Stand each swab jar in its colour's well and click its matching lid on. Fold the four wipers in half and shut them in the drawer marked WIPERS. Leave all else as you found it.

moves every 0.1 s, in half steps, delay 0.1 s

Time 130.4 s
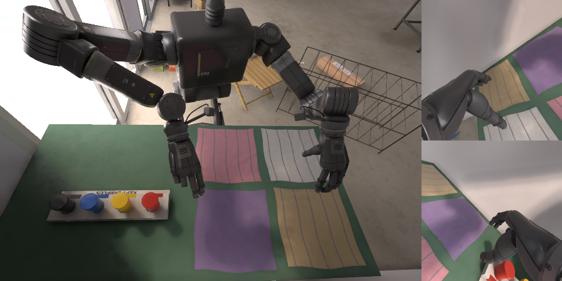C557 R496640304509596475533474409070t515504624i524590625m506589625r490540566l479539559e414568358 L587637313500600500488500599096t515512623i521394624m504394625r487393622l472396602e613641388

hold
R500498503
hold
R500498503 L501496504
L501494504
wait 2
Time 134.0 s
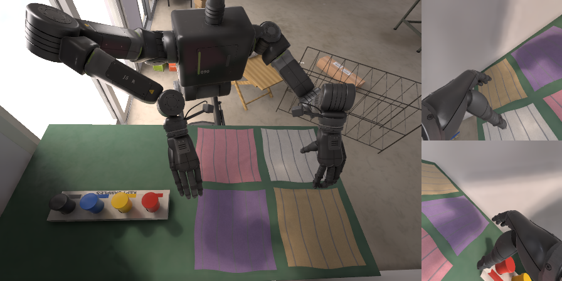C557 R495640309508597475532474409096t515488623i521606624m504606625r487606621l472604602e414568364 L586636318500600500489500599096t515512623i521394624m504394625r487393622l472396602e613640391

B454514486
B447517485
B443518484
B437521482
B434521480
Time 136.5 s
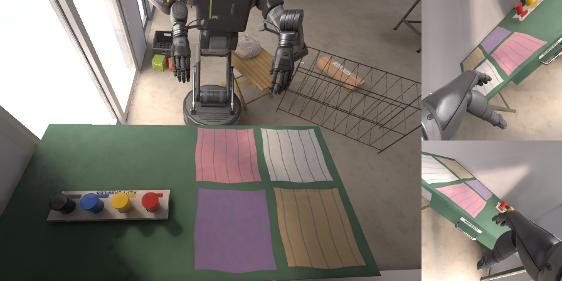C557 R482640426503596474511474404096t515488623i521606624m504606625r487606621l472604602e415568498 L573636415500600500511500599096t515512623i521394624m504394625r487393622l472396602e615640481

hold
hold
hold
hold
hold
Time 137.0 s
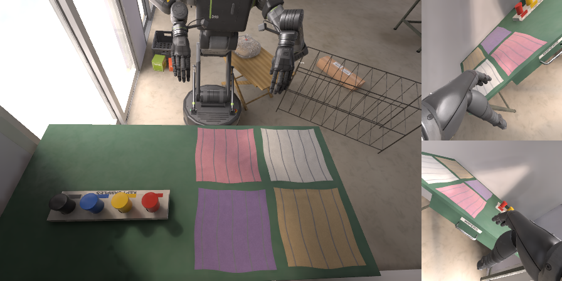C557 R482640426503596474511474404096t515488623i521606624m504606625r487606621l472604602e415568498 L573636415500600500511500599096t515512623i521394624m504394625r487393622l472396602e615640481

hold
hold
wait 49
R495500503t500509502i500493501m500497500r500496500l500498501
R485504506497500500500t500514502i500487501m500491500r500491500l500494503
R469510508t500516501i500486501m500488500r500488500l500492504
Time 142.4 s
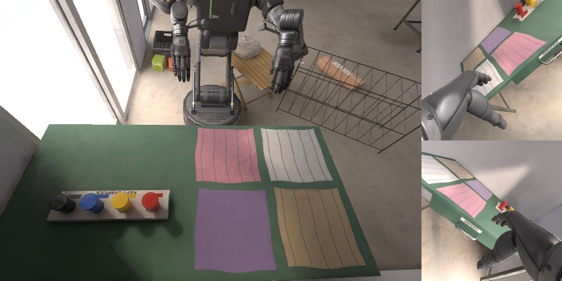C557 R482640426503596474511474404096t515490623i521603625m504605625r487605621l472603603e414568498 L573636415500600500511500599096t515512623i521394624m504394625r487393622l472396602e615640481

R454514511494502499500t500511500i500488500m500488500r500488500
R438520513493502500500t500510500i500488500m500488500r500488500l501495502
R424526515490504500500t500512500i500489500m500488500r500488500l501492503
R416530516490504500500t500513500i500488500m500488500r500488500l500488502
R412530518492504499500t500510500i500495500m500488500r500488500l500485501
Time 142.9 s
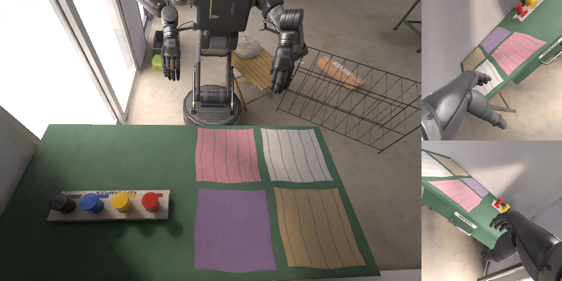C557 R469644428503595469510469406058t515511625i521582625m504586625r487585621l472593608e404576506 L573636415500600500511500599096t515512623i521394624m504394625r487393622l472396602e615640481

R414530517492502499500t500502500i500495500m500495500r500495500l500488500
R411530517490502500500t500502500i500497500m500495500r500495500l500495500
R411530517490504500500t500503499m500499499l500497500
R411530517490504500500t501515497i499492499m500495499
R414532517489504498500t500502500i500498500m500499500
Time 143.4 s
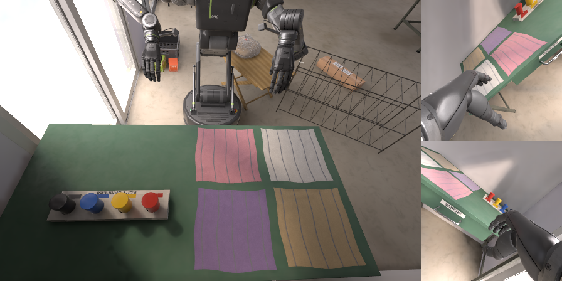C557 R447652432503592461507461408038t515520624i521573626m504574625r487574622l472576609e389596526 L572636415500600500511500599096t515512623i521394624m504394625r487393622l472396602e615640481

R418534516487504499500t500497501i500501500m500499501
R434546510484504499500
R459556505480504500500i500502500e513586552
R504552495483502500500e511556512
R542542490486502500500e516560484
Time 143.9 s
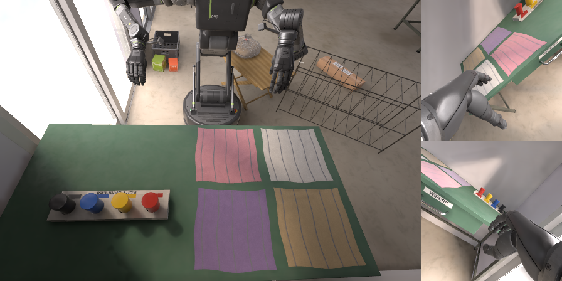C557 R429663434502587450504450414035t515522625i521572625m504573626r487573621l472575609e387626547 L572636415500600500511500599096t515512623i521394624m504394625r487393622l472396602e615640481

R566530482487502499500
R582528481487500499500
R589528481487498499500
R591526479487498499500
R591528479490500500500
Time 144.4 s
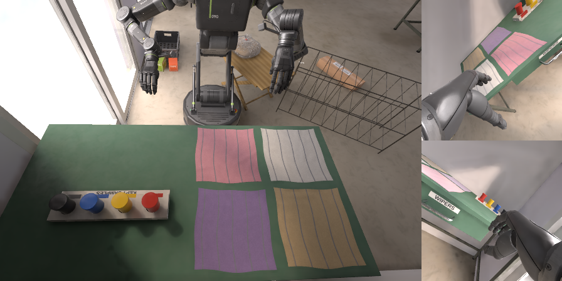C557 R444672429502580440503440420036t515522625i521572625m504573626r487573621l472575609e395649541 L572636415500600500511500599096t515512623i521394624m504394625r487393622l472396602e615640481

R591528479490500500500e577594470
R591528479487500499500e579584473
R586526480487500499500e584576480
R586526480487500499500e589570483
R586526480487500499500
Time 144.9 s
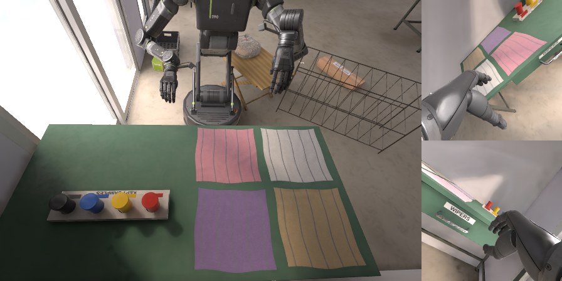C557 R467679423503574433503433426036t515522625i521572625m504573626r487573621l472575609e415672534 L573636415500600500511500599096t515512623i521394624m504394625r487393622l472396602e615640481

R586530480490500500500
R585528481490500500500
R576522483490500500500
R567520487490500500500e569526493
R546514489e547516494
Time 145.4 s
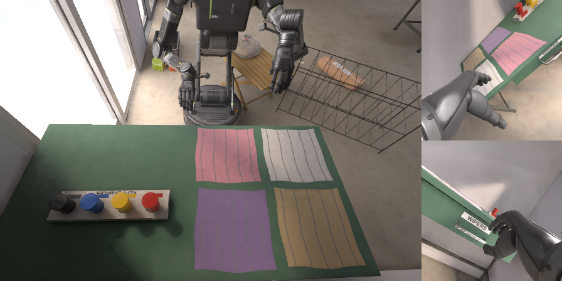C557 R488686417502567426502426433036t515522625i521572625m504573626r487573621l472575609e438685531 L573636415500600500511500599096t515512623i521394624m504394625r487393622l472396602e615640481

R530510494496498498500
R515504497497500500500
hold
R501498502500500500500
hold
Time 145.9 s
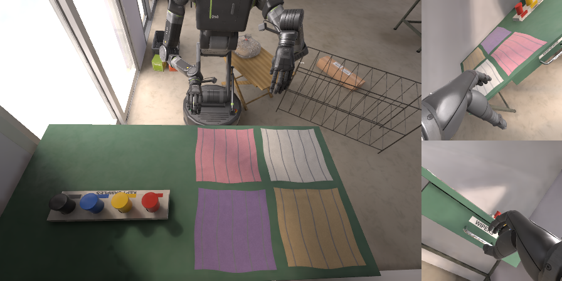C557 R495689415502564424502424436036t515522625i521572625m504573626r487573621l472575609e446688530 L573636415500600500511500599096t515512623i521394624m504394625r487393622l472396602e615640481

hold
hold
hold
R497498502
R496498501
hold
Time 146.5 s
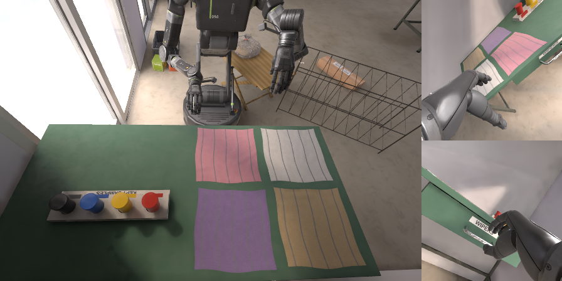C557 R495689415503565424502424435036t515522625i521572625m504573626r487573621l472575609e445688530 L573636415500600500511500599096t515512623i521394624m504394625r487393622l472396602e615640481

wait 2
R499500498
R500502493
R501504484
R502508479
R501512470
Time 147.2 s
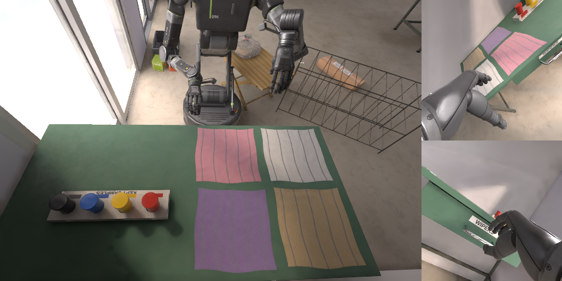C557 R495689413503565424502424435036t515522625i521572625m504573626r487573621l472575609e446688529 L573636415500600500511500599096t515512623i521394624m504394625r487393622l472396602e615640481

R502516464
R503518456
R504520453
R501522453e523494467
R502524454e523494467
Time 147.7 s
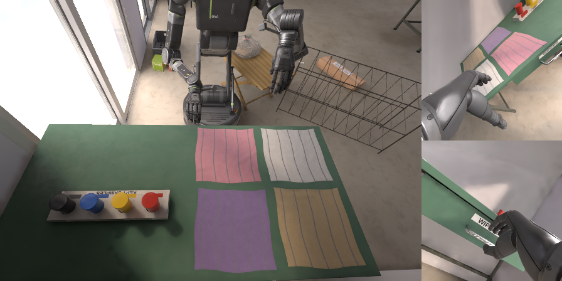C557 R495694404503565424502424435036t515522625i521572625m504573626r487573621l472575609e451687523 L573636415500600500511500599096t515512623i521394624m504394625r487393622l472396602e615640481

R503526459e514490465
R503526463e506488464
R499522471e500486466
R499516478e500490473
R500510486e498490480
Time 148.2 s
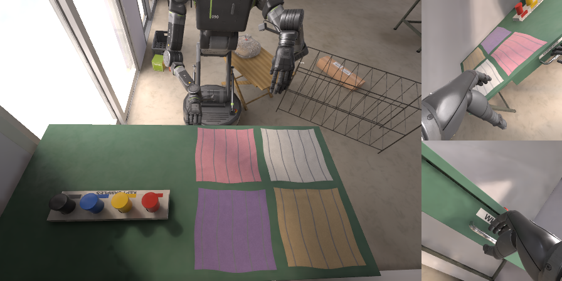C557 R496701393503565424502424435036t515522625i521572625m504573626r487573621l472575609e454685514 L573636415500600500511500599096t515512623i521394624m504394625r487393622l472396602e615640481

R499506491e496492483
Re496494491
R498500501
hold
hold
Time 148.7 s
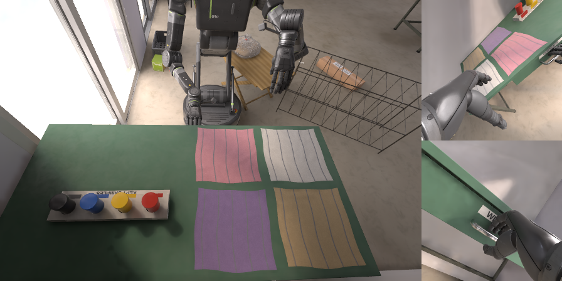C557 R496703391503565424502424435036t515522625i521572625m504573626r487573621l472575609e453683511 L573636415500600500511500599096t515512623i521394624m504394625r487393622l472396602e615640481

hold
Rt500506500i500495500m500494500r500495500l500495500
hold
Rt500506500i500495500m500494500r500495500l500495500
Rt500505500i500495500m500494500r500495500l500495500
Rt500505500i500495500m500494500r500495500l500495500
Rt500505500i500495500m500494500r500495500l500495500
